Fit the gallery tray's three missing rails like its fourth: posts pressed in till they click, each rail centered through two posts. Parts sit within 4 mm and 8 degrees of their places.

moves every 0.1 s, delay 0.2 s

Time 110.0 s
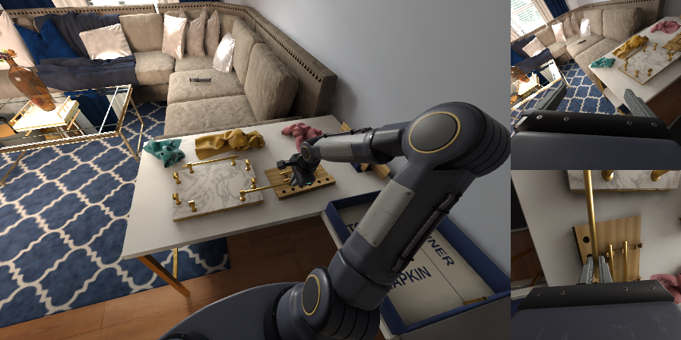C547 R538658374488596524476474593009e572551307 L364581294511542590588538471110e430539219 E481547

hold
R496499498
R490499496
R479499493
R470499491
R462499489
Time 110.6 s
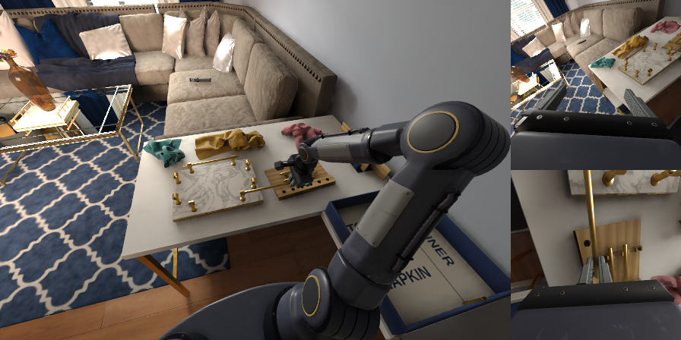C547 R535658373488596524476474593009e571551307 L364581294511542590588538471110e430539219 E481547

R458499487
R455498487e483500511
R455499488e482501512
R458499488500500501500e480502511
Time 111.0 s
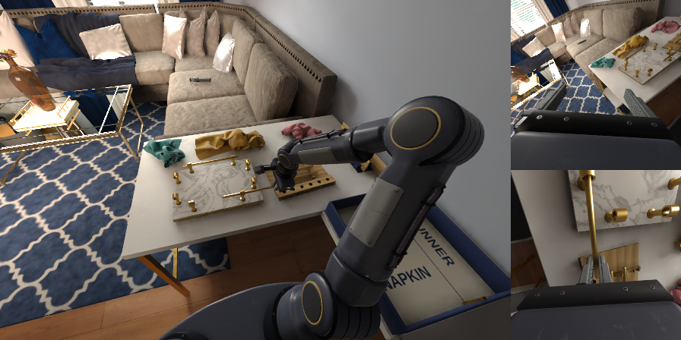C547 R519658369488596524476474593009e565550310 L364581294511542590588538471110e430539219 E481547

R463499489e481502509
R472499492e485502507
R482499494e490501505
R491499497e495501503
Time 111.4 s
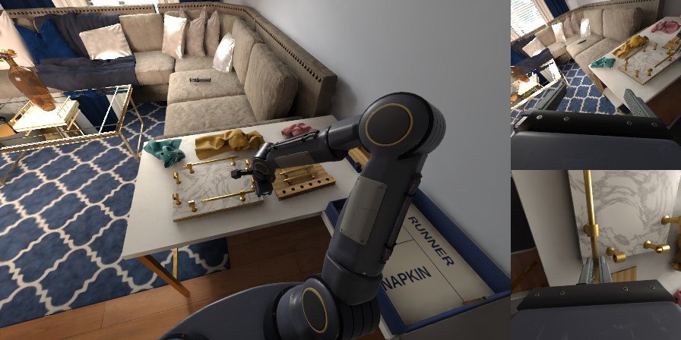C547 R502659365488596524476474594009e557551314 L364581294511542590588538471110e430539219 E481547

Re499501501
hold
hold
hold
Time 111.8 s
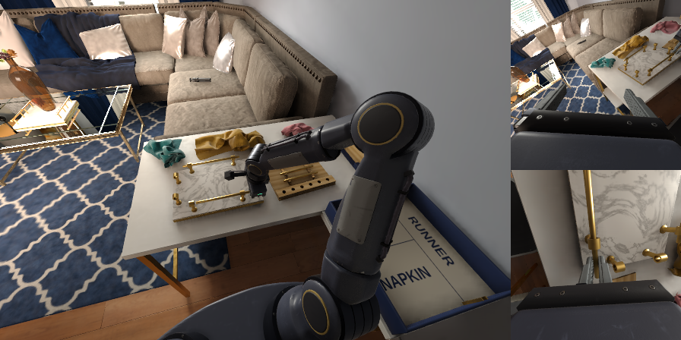C547 R498659364488596524476474594009e554551316 L364581293511542590588538471110e430539219 E481547

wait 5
R499499499
R497499498
R496499498
R495499498
R495499498
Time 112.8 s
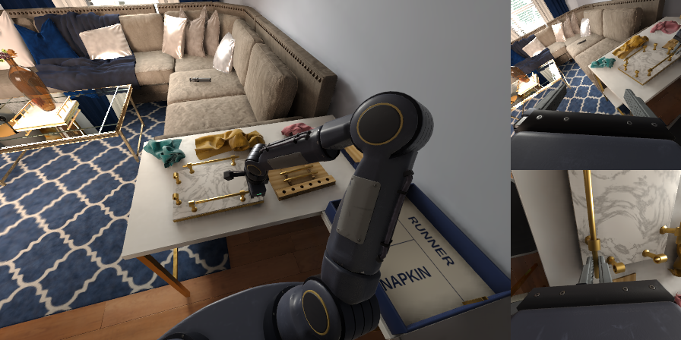C547 R497659363488596524476474593009e554551316 L364581293511542590588538471110e430539219 E481547

R496499498
R496499498
R497499498
hold
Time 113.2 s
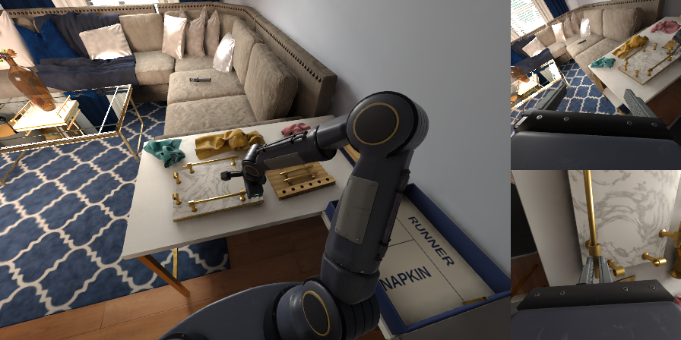C547 R495658363488596524476474593009e553551316 L364581293511542590588538471110e430539219 E481547

hold
R500500499500500500510
R500500499500500500506
hold
hold
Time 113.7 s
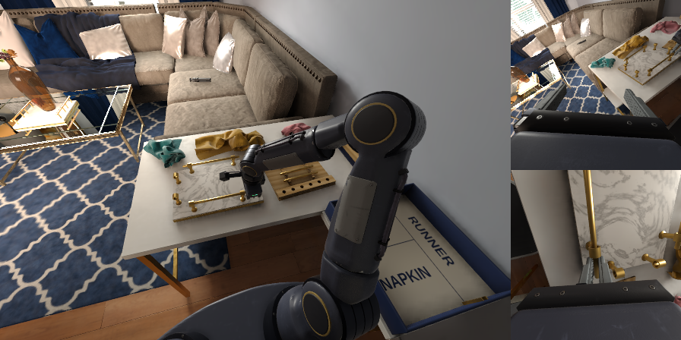C547 R494658363488596524476474593009e552551316 L364581293511542590588538471110e430539219 E481547

R502499500
R507499501
R512499502
R515499503
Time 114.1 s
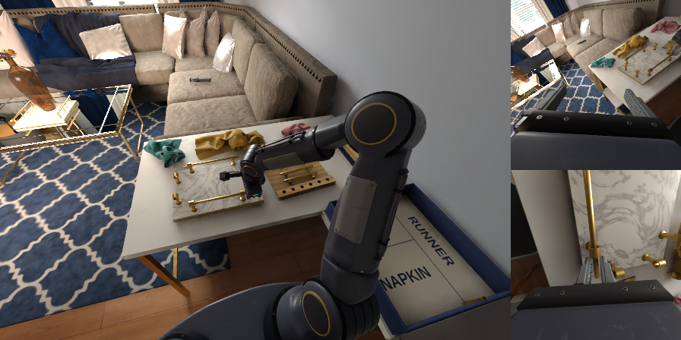C547 R495658363488596524476474593015e552551316 L364581293511542590588538471110e430539219 E481547

R516499503
R511500502
hold
hold
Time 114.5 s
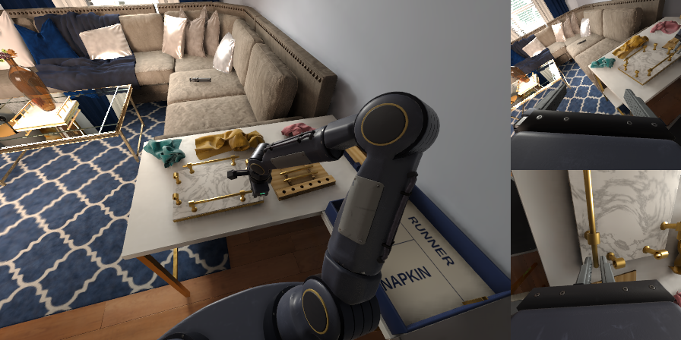C547 R501658364488596524476474594015e555551315 L364581293511542590588538471110e430539219 E481547

R501499499500500500485
hold
hold
R500499500
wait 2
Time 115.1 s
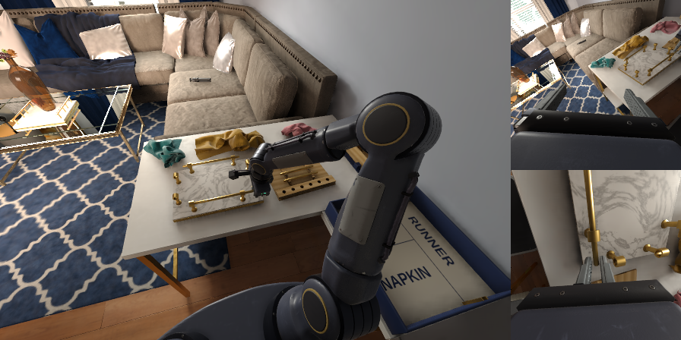C547 R501659364488596524476474594013e556551315 L364581294511542590588538471110e430539219 E481547

R500499499
R497499498
R493499497
R487499496
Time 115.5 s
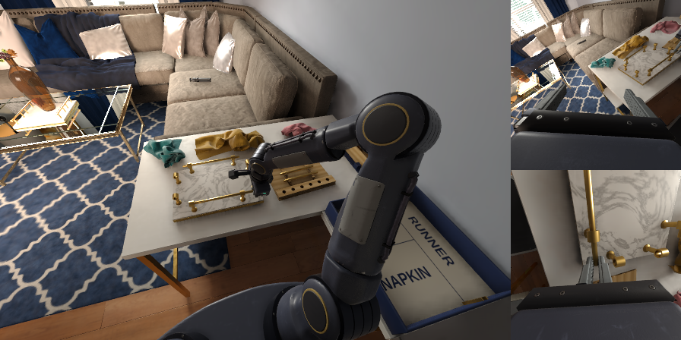C547 R501659364488596524476474594009e556551315 L364581294511542590588538471110e430539219 E481547

R485499496
R488499496
R494499497
hold
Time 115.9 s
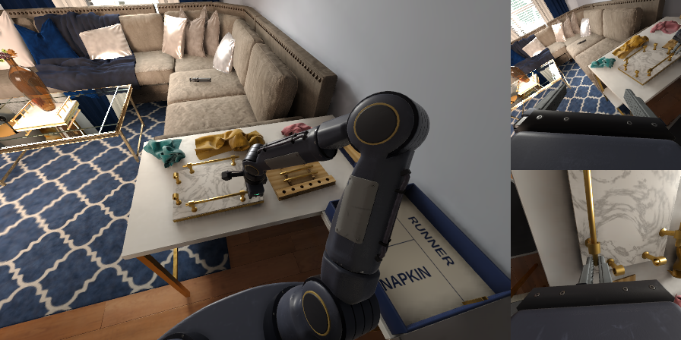C547 R495658363488596524476474593009e553551316 L364581294511542590588538471110e430539219 E481547

R500499499
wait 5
R501499499500500501515
hold
hold
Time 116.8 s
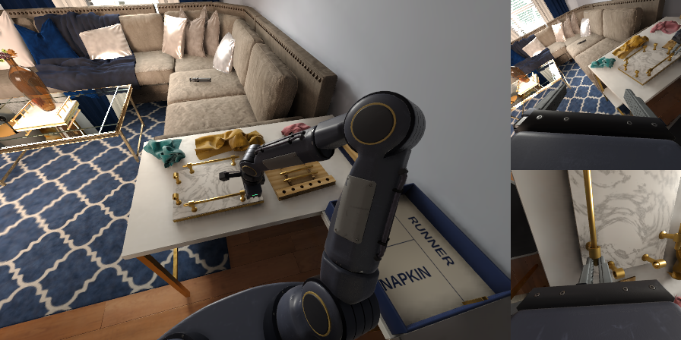C547 R494659363488596524476474594009e552551316 L364581293511542590588538471110e430539219 E481547

hold
hold
hold
R500497499
R500491499
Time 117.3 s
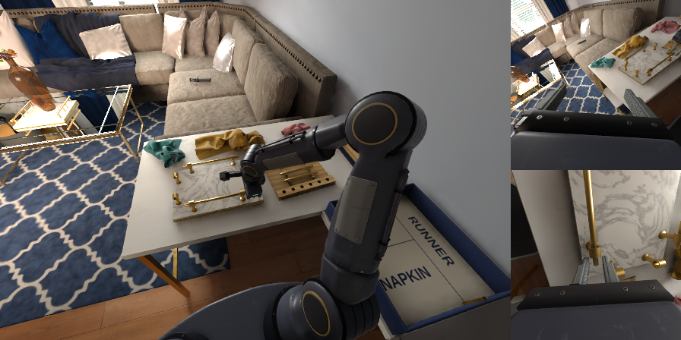C547 R494658363488596524476474594024e552551316 L364581293511542590588538471110e430539219 E481547

R505487502
R515488506
R527493511
R539498516500499500500
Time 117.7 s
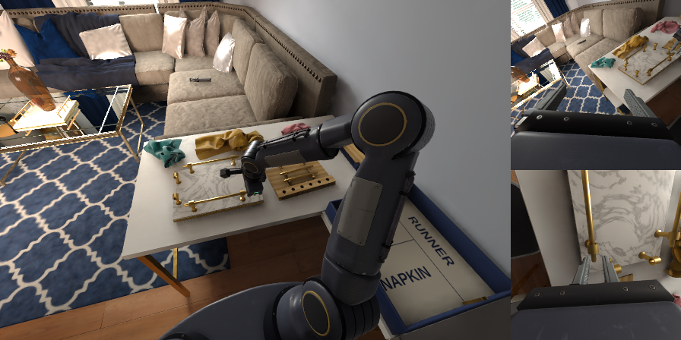C547 R496655363488596524476474594024e554550315 L364581293511542590588538471110e430539219 E481547

R548502520
R553504522501498500500
R553504523
R553504522500499499500
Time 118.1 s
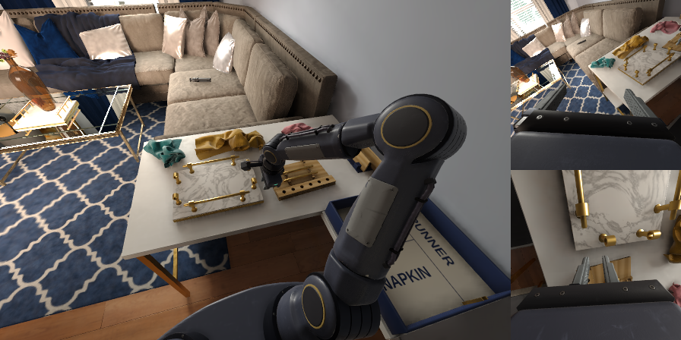C547 R513654371487596523475474593024e562550312 L364581294511542590588538471110e430539219 E481547

R553504522500498499500
R554504522
R552504522500499500500
R552504522500498500500
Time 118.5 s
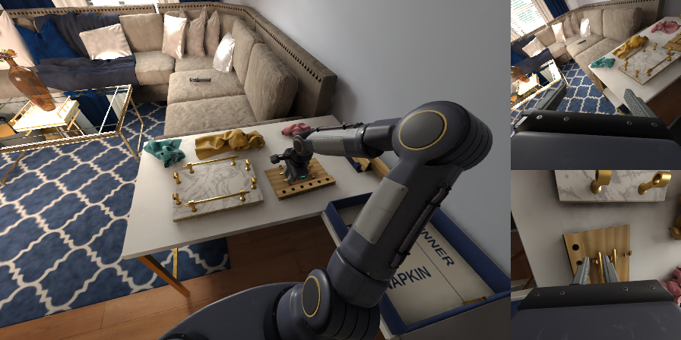C547 R536657381487596523472474592024e571553311 L364581294511542590588538471110e430539219 E481547

R551504521
R550504521501499500500
R540505517501499500500
R528509511
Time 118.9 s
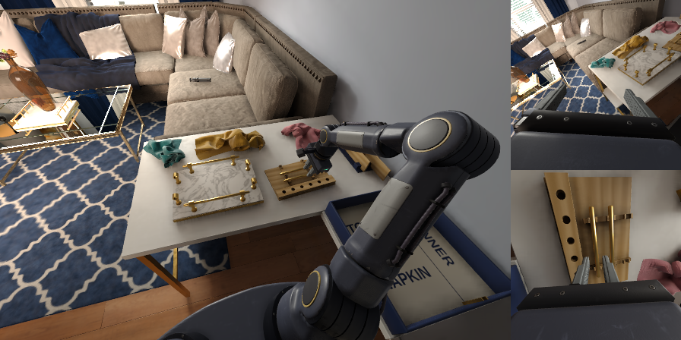C547 R558659390487596523470474592024e579558312 L364581294511542590588538471110e430539219 E481547

R515508506
R507504502500500499500
hold
hold
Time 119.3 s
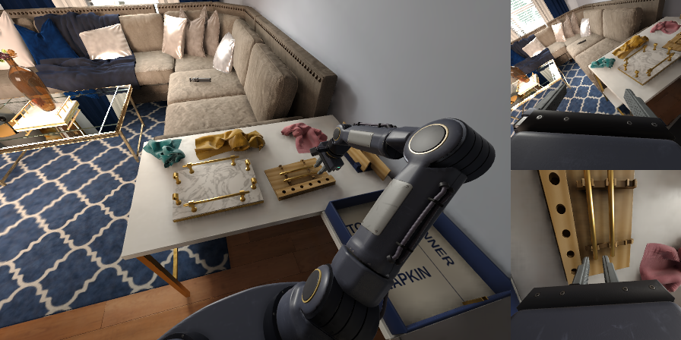C547 R568662395486596523470474592024e584564315 L364581293511542590588538471110e430539219 E481547

hold
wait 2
R499498499
hold
hold
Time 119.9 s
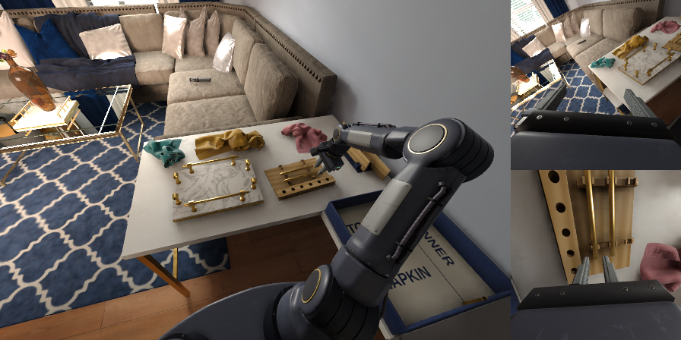C547 R568662395487596523469474592024e583564315 L364581294511542590588538471110e430539219 E481547

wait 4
R500504500
R499508501
R499512502
R499514503
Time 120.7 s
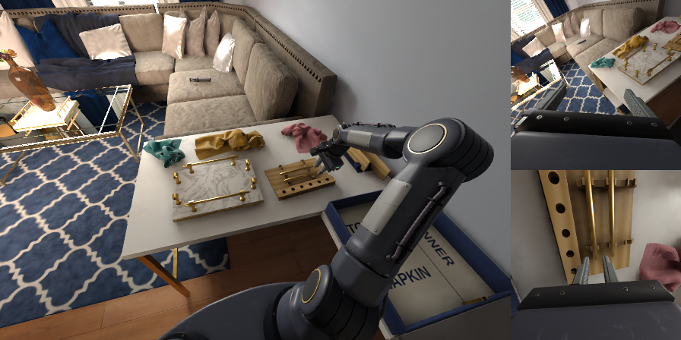C547 R568662395487596523469474592024e583564316 L364581294511542590588538471110e430539219 E481547

R499511502
R500505501
hold
hold
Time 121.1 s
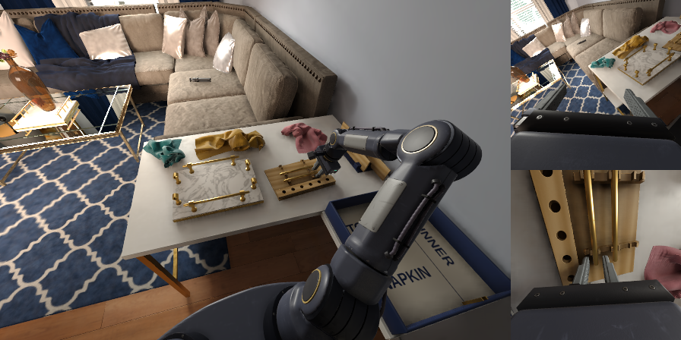C547 R567668396487597523469474592024e584567319 L364581293511542590588538471110e430539219 E481547

R500499499500500500476
hold
hold
hold
hold
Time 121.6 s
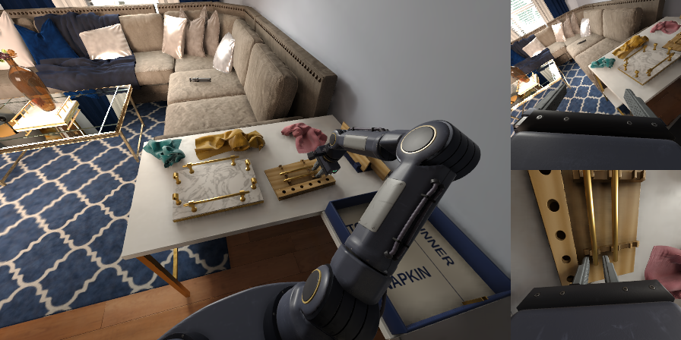C547 R567668396487597523469474592019e584567319 L364581293511542590588538471110e430539219 E481547

hold
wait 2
R500493499
R499486498
R494475495500504500500
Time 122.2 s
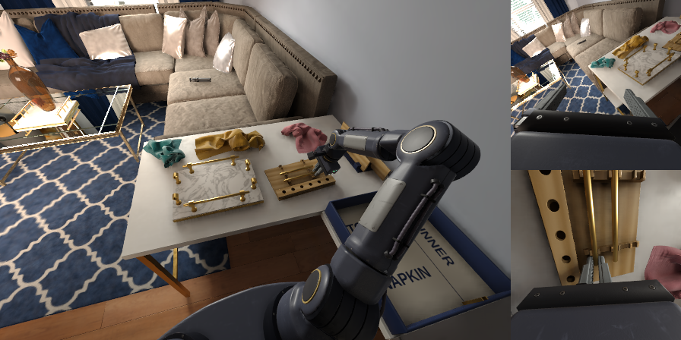C547 R567668396487597523469474592009e584567319 L364581293511542590588538471110e430539219 E481547

R487468491498508500500
R473470482496512500500
R462478474495515499500e481479486
R454485469495517499500
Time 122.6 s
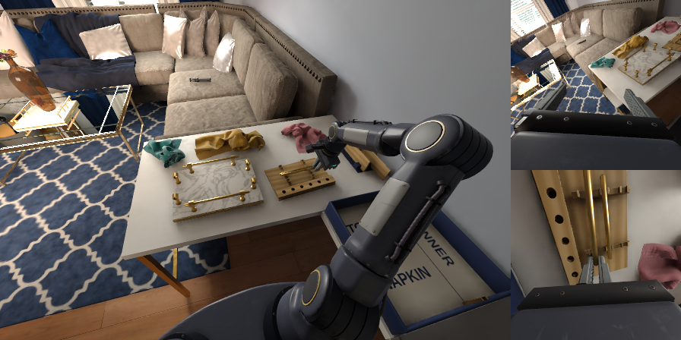C547 R564658394489597522477476594009e581562315 L364581293511542590588538471110e430539219 E481547

R453491468494517500500
R452494468494517501500
R451495468494517501500
R452495467495517501500
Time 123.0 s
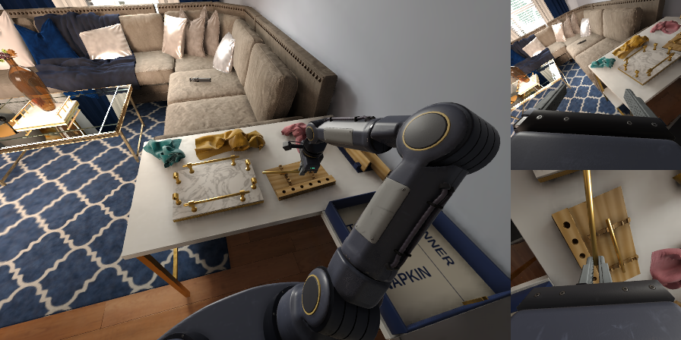C547 R544652381495599516500484599009e572553310 L364581294511542590588538471110e430539219 E481547

R452495467495517502500
R452495468495517502500
R452495468494517502500
R451495468495517503500
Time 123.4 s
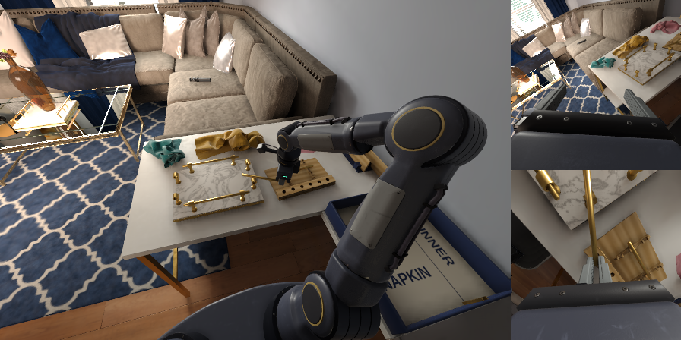C547 R523650367497599510525491596009e565549308 L364581294511542590588538471110e430539219 E481547

R451496468495518503500
R451495468495518503500
R452495469496517504500
R452495469496516504500
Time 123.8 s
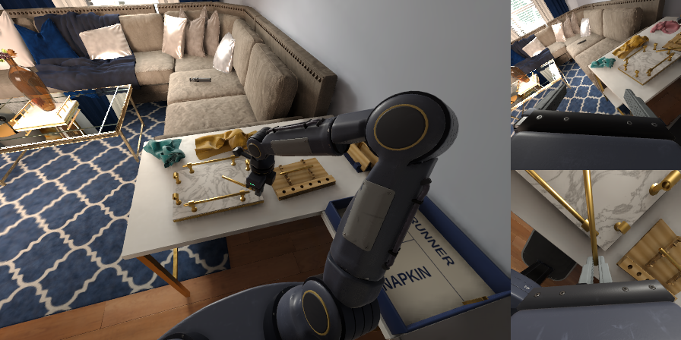C547 R502649354496600504549499587009e557548310 L364581294511542590588538471110e430539219 E481547

R450495468496517504500
R451495469496517505500
R451495469496517505500
R452496469497517505500
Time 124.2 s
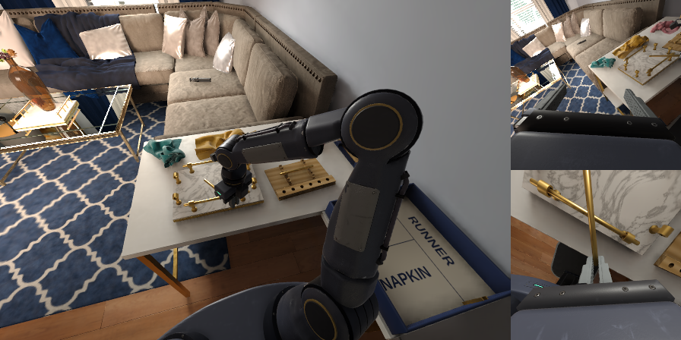C547 R481647341492600499569506572009e547547311 L364581294511542590588538471110e430539219 E481547

R451497469497517505500
R451500470498517505500e469502500
R452504470498517505500
R454512472498517506500
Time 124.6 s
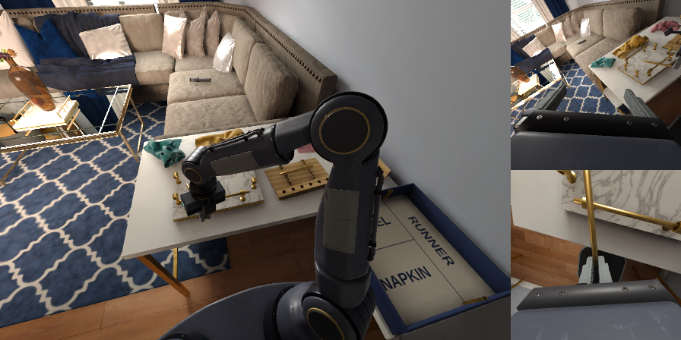C547 R460646328485599497584514552009e535547311 L364581293511542590588538471110e431539219 E481547

R460520476498516506500
R474524484499513505500
R487522492500509503500
R496514497500504502500
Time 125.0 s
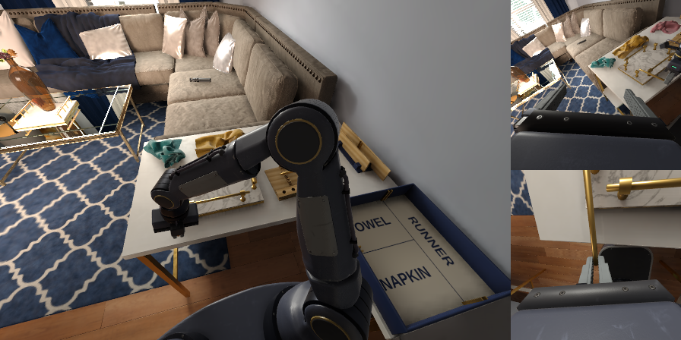C547 R441653317478597499593522530009e520550310 L364581294511542590588538471110e431539219 E481547

R500507499
hold
hold
R501499500
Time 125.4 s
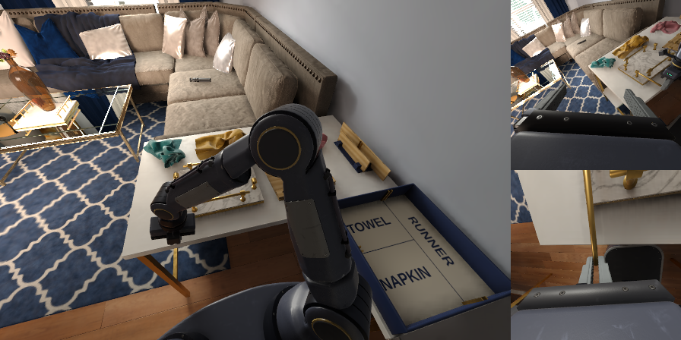C547 R439659316476597500594524525009e513552309 L364581294511542590588538471110e431539219 E481547

hold
hold
hold
R502499500
hold
R502499500
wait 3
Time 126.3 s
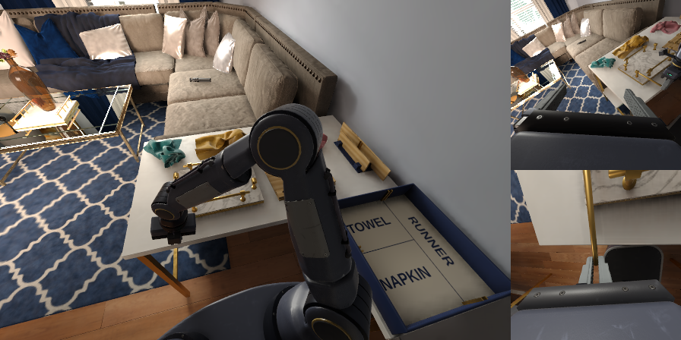C547 R439659316476597500594524525009e514552309 L364581294511542590588538471110e431539219 E481547

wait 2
R501499501
R501498503
R500498504
R500498505
R500499505
R500499504
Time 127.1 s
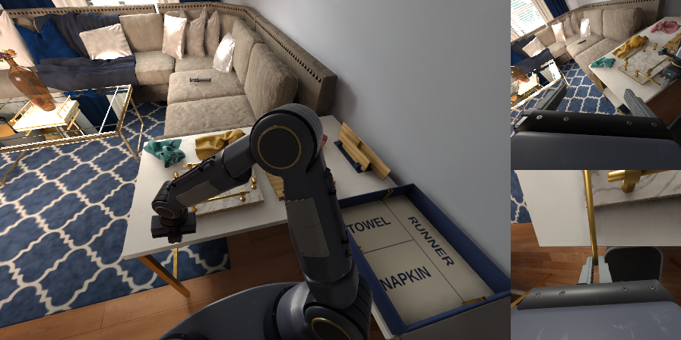C547 R439658317476597500594524525009e514552310 L364581294511542590588538471110e431539219 E481547

R499499504
R500499505
R500499504
hold
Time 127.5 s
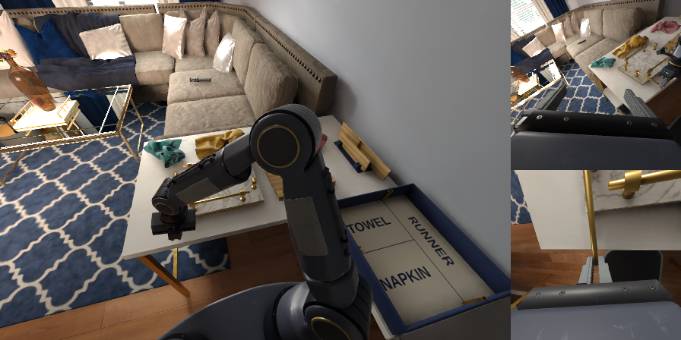C547 R438658319476597500594524525009e514553311 L364581294511542590588538471110e431539219 E481547

hold
R501499500
hold
R500499502
R499499506
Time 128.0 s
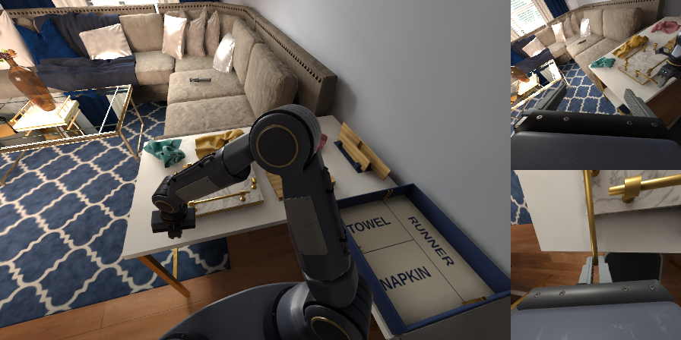C547 R438658321476597500594524525009e514553312 L364581293511542590588538471110e431539219 E481547

R497499514
R495499524
R493499532
R492499536
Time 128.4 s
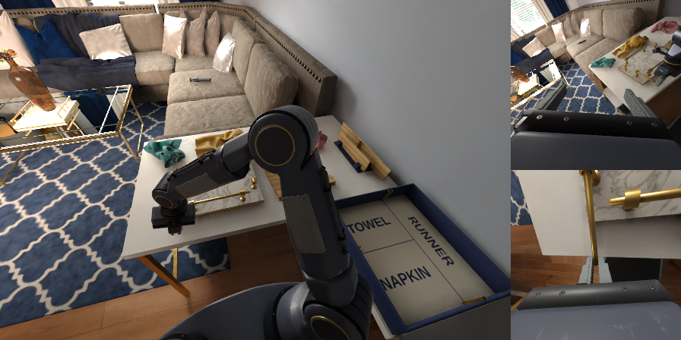C547 R437658325476597500594524525009e513554313 L364581294511542590588538471110e431539219 E481547

R492498534
R493499528
R495499521
R496499518501501500500
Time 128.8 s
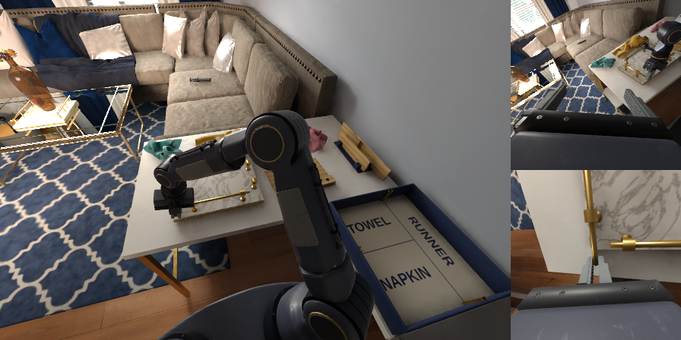C547 R433658339476597499594524525009e512560319 L364581293511542590588538471110e431539219 E481547

R497499515
R497498515
R498498514
R498499512
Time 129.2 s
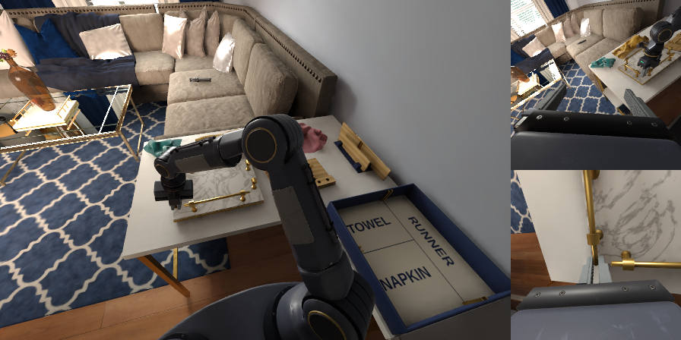C547 R431658347476597500594523524009e510564323 L364581293511542590588538471110e431539219 E481547

R499499508
R500499503
hold
R501499500
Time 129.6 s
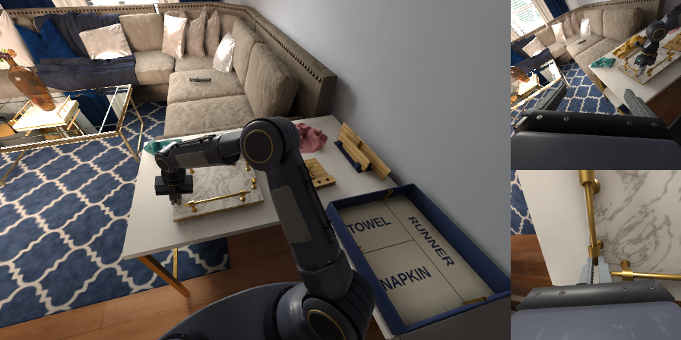C547 R430658352476597500594523524009e509566325 L364581293511542590588538471110e431539219 E481547

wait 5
R501499499500500501515
hold
hold
hold
hold
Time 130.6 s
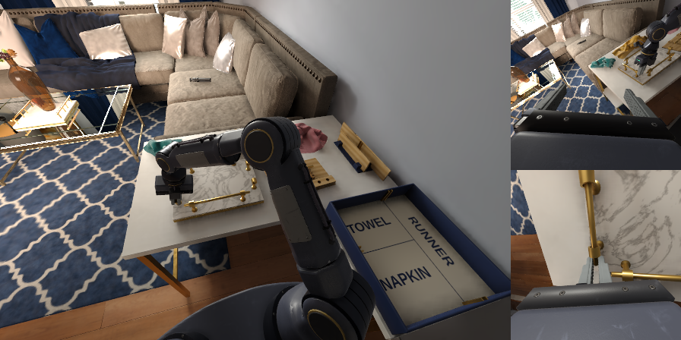C547 R430658352475597500594524524009e509566325 L364581293511542590588538471110e431539219 E481547

hold
R501496500
R501490500
R504484501500501500500
